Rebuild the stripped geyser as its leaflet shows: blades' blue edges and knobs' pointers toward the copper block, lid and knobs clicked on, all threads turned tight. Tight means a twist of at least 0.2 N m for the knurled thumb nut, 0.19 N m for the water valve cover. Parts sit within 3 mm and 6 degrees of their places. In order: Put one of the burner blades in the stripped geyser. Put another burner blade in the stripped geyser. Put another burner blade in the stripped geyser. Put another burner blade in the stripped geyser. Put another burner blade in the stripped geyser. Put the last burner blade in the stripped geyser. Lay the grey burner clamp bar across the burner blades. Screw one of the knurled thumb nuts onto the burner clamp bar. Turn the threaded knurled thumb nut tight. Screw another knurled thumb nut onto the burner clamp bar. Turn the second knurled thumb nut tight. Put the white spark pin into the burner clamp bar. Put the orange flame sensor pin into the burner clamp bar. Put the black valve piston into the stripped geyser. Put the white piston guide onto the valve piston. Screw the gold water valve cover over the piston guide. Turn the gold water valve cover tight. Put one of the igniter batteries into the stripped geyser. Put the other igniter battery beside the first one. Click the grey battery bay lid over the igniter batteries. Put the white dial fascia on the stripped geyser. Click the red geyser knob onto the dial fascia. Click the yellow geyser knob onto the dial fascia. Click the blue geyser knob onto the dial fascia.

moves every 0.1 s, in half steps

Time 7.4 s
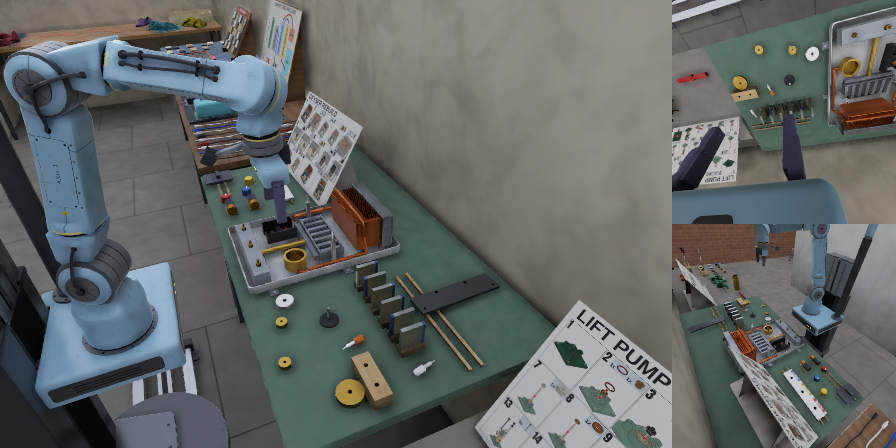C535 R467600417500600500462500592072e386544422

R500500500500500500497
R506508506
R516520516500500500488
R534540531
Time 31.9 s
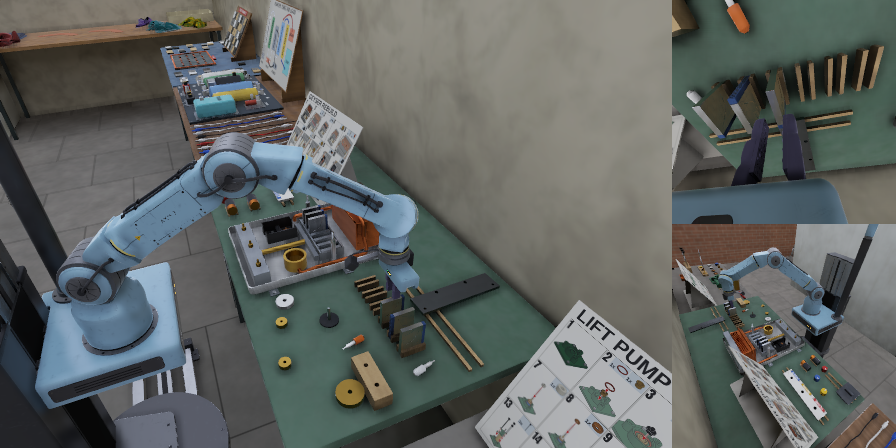C535 R527668427499600500462500593018e452586426

hold
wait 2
R500520500
R502538499499500503500
R503544498
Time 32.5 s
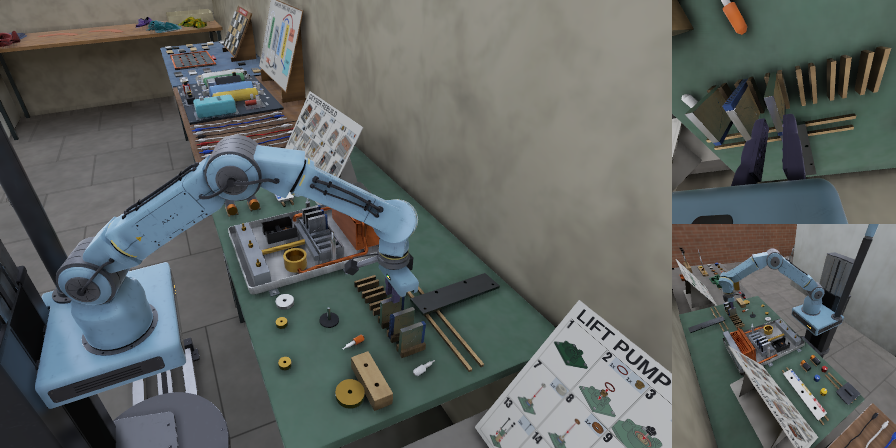C535 R527673427499600500462500593018e453588426

R502536496500500500482
R500522496
R502506496
hold
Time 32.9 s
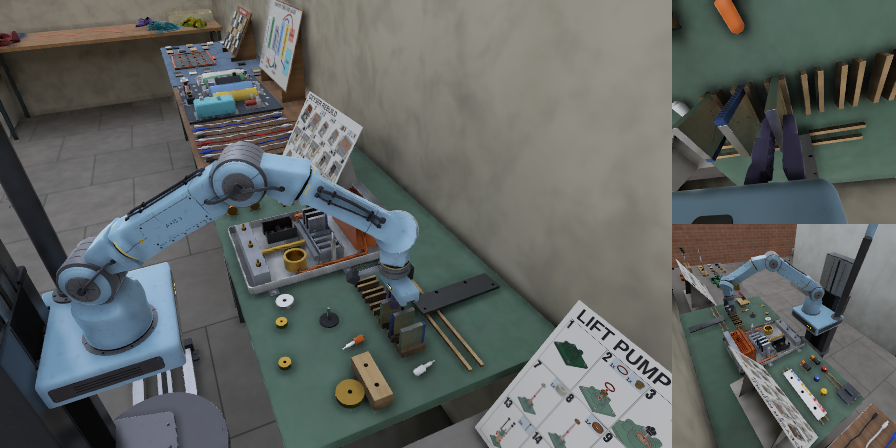C535 R527677426499600500462500593009e455591426

hold
hold
R500480500
R497458506
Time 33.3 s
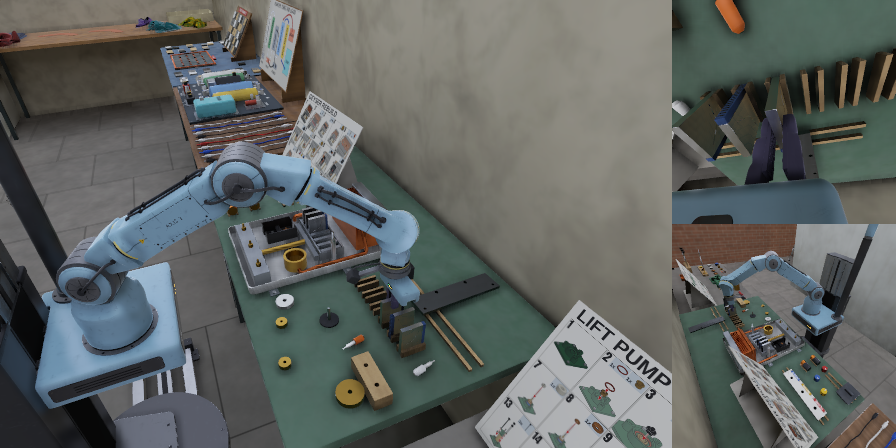C535 R527676426498600500463500593009e455590426

R480436534
R462426570
R452424589
R449426596
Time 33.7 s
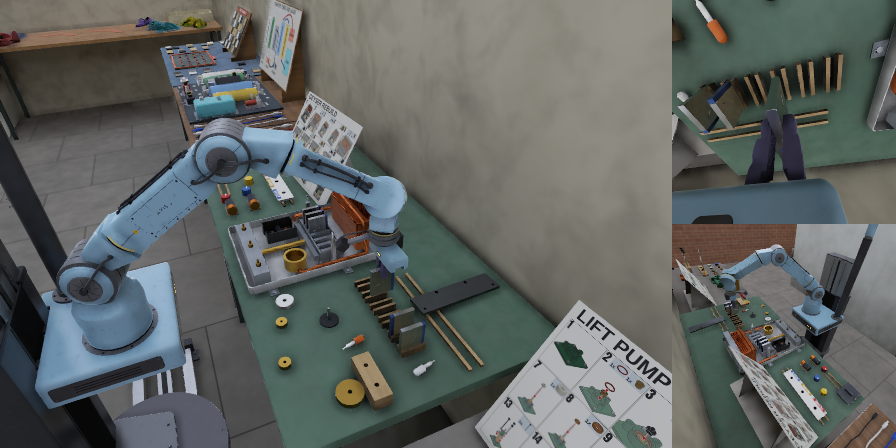C535 R521661439499600500463500593009e446579432

R445430601
R442436604
R441450607
R439464611
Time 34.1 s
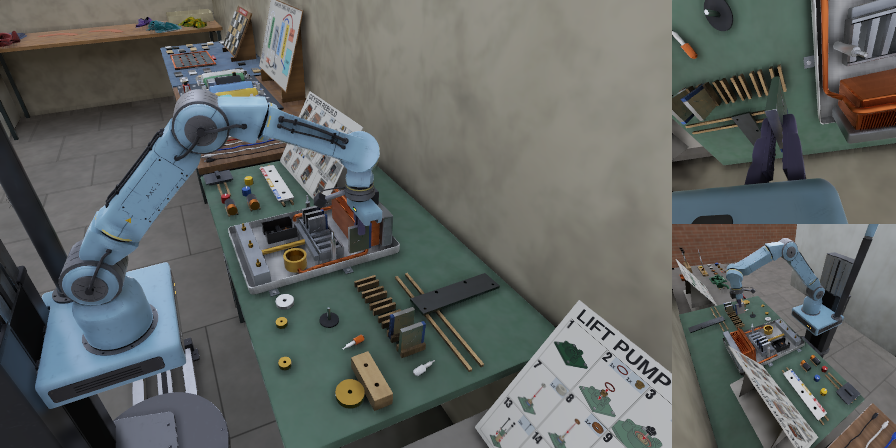C535 R508647462499600500463500593009e435570442

R437484612
R435502616
R436516615
R439528611
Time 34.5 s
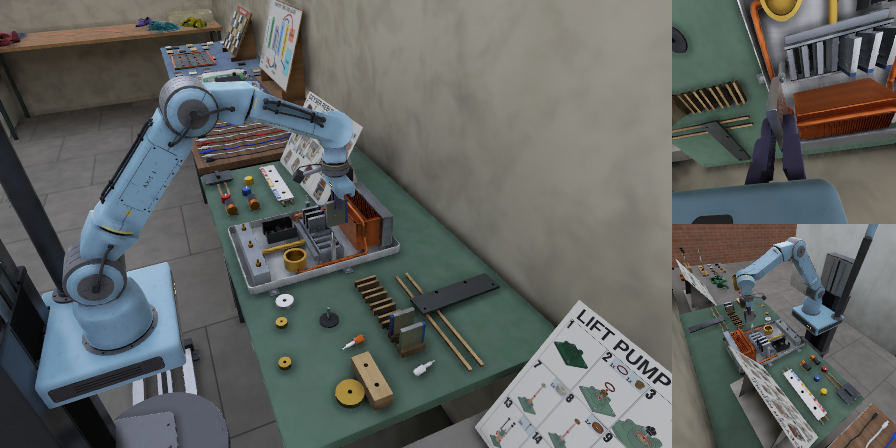C535 R495647487499600499463500593009e427567453

R447546597
R457562578
R472564548
R485556522
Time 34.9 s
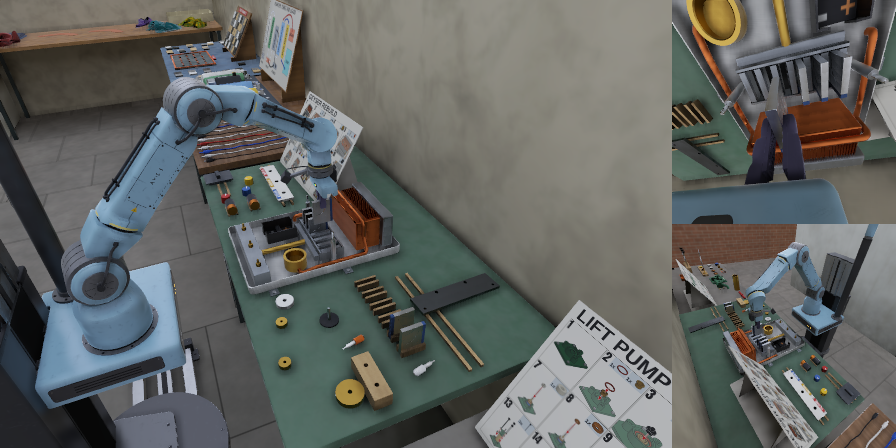C535 R485659504499600499462500593009e426571463

R494542506
R499528503
R500514500
R500506500
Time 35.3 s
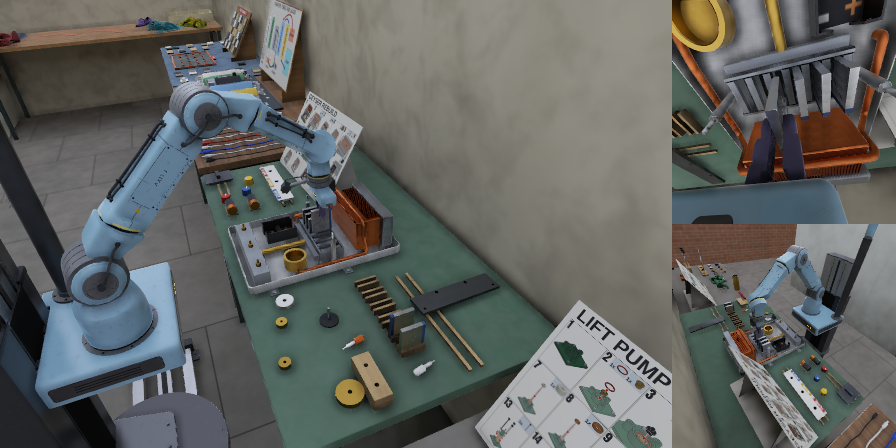C535 R485666505499600500463500593009e428573465

hold
hold
hold
R499508498
R498516497
